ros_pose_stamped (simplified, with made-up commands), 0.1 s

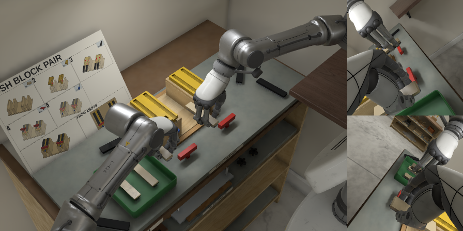R 531 -145 159, 0 0 -100, 2 100 0, 19, tips 16 33 134, 25 67 135, 7 67 135, -11 47 60. L 547 29 144, 1 -1 -100, 1 100 -1, 18, tips 16 -33 134, 25 -67 135, 7 -68 136, -11 -47 60. Base. Camera -17 533 1127, 48 -47 -74, -70 -71 -1
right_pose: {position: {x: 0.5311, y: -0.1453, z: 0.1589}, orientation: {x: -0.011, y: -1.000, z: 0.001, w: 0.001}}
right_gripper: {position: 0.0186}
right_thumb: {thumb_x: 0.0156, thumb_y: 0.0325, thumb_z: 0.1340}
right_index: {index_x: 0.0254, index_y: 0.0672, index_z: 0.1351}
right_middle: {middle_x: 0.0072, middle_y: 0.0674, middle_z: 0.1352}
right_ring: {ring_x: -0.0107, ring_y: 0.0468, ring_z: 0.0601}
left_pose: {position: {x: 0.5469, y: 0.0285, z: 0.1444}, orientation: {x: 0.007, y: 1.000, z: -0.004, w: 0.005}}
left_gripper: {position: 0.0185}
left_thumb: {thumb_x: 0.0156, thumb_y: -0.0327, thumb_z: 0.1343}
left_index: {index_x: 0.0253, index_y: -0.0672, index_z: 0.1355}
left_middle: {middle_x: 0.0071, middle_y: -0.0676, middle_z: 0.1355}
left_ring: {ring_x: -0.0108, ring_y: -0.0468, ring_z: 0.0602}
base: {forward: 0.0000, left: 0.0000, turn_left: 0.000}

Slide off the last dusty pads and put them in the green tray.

right_pose: {position: {x: 0.5314, y: -0.0882, z: 0.1560}, orientation: {x: -0.011, y: -1.000, z: -0.002, w: -0.001}}
right_gripper: {position: 0.0040}
right_thumb: {thumb_x: 0.0166, thumb_y: 0.0546, thumb_z: 0.1270}
right_index: {index_x: 0.0238, index_y: 0.0569, index_z: 0.1318}
right_middle: {middle_x: 0.0061, middle_y: 0.0572, middle_z: 0.1311}
right_ring: {ring_x: -0.0107, ring_y: 0.0469, ring_z: 0.0602}
left_pose: {position: {x: 0.5528, y: 0.0758, z: 0.1165}, orientation: {x: 0.007, y: 1.000, z: -0.002, w: 0.005}}
left_gripper: {position: 0.0039}
left_thumb: {thumb_x: 0.0166, thumb_y: -0.0557, thumb_z: 0.1263}
left_index: {index_x: 0.0236, index_y: -0.0544, index_z: 0.1314}
left_middle: {middle_x: 0.0058, middle_y: -0.0568, middle_z: 0.1303}
left_ring: {ring_x: -0.0108, ring_y: -0.0469, ring_z: 0.0602}
base: {forward: 0.0000, left: 0.0000, turn_left: 0.001}
